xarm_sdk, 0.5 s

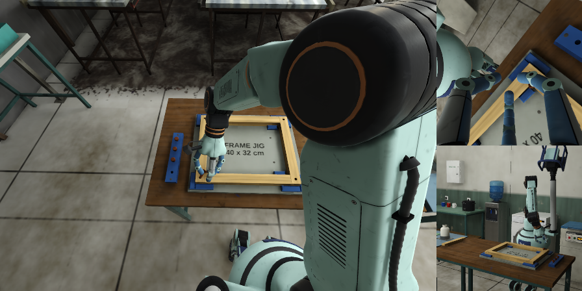R 221 302 111, -56 3 -82, 79 33 -53, 32, tips 0 -24 147, 21 12 146, -21 12 146. Base. Camera 36 224 669, 47 11 -88, 22 -98 0
arm.set_servo_cartesian([221.4, 302.0, 111.4, -147.5, -11.9, 105.0])
arm.set_gripper_position(193)
arm.move_thumb(0.0, -24.0, 146.8)
arm.move_index(20.6, 12.2, 146.5)
arm.move_middle(-21.3, 12.0, 146.3)
base.move(0.0, 0.0, 0.0)

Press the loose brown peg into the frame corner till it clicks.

arm.set_servo_cartesian([227.7, 311.7, 104.1, -135.8, -8.0, 86.1])
arm.set_gripper_position(190)
arm.move_index(20.5, 12.2, 146.5)
arm.move_middle(-21.5, 11.9, 146.2)
base.move(-0.1, 0.1, 0.0)
